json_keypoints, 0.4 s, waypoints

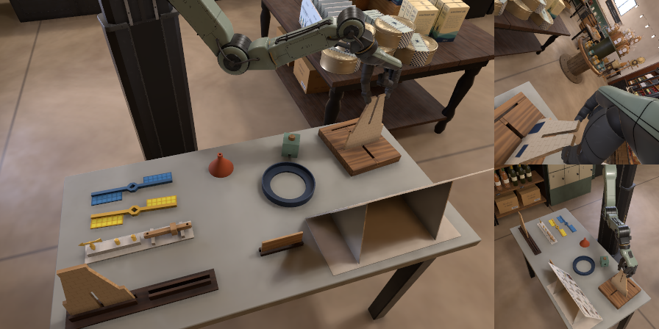R 538 529 244, 34 -6 -94, 16 99 0, 32, tips 20 20 149, 20 89 150, 8 54 76, -14 51 67. Camera 1079 -274 876, -58 35 -74, 51 86 0
{"arm": {"points": [497.2, 535.5, 357.1, 533.4, 502.8, 244.4, 541.7, 554.5, 244.2], "thumb": [20.3, 20.4, 148.9], "index": [20.1, 89.4, 149.9], "middle": [7.9, 54.3, 75.9], "ring": [-14.2, 51.5, 67.1]}}

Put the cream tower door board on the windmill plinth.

{"arm": {"points": [497.3, 535.9, 357.6, 532.8, 499.6, 245.0, 542.1, 557.6, 244.5], "thumb": [20.1, 15.3, 148.9], "index": [20.2, 93.6, 149.9], "middle": [7.9, 53.5, 75.7], "ring": [-13.7, 51.0, 67.3]}}
